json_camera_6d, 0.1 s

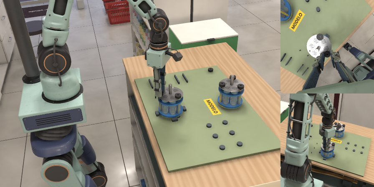R 77 -15 1256, 6 82 56, -41 53 -74, 23. Base. Camera 832, -7 -82 -56
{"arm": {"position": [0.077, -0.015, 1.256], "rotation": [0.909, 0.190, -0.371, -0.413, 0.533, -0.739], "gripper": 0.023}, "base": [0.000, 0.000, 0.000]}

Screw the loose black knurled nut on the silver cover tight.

{"arm": {"position": [0.077, -0.016, 1.257], "rotation": [0.947, 0.132, -0.292, -0.316, 0.549, -0.774], "gripper": 0.038}, "base": [0.000, 0.000, 0.000]}
